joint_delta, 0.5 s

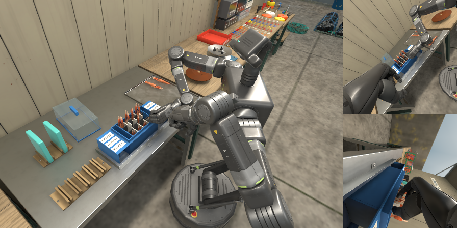R joints 93 21 -115 130 4 -80 35, 433 5 983, 86 -24 -46, 27 96 1, 15, tips 15 21 125, 16 58 126, 6 44 68, -10 41 61, -21 40 55. L joints -5 96 57 121 129 -91 -2, 261 303 1236, 0 0 -100, -65 76 0, 9, tips 15 -30 124, 16 -65 126, 6 -43 74, -10 -40 66, -21 -40 59. Torso joints 311. Base. Camera 300 783 1753, 2 -73 -68, -99 -9 7

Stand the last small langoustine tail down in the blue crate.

R502494506498507498498494t502506499i500500500m500500500r500500500l500500500 L500499500499500499499501t500500500i501500500m500500500r500499500l500500499
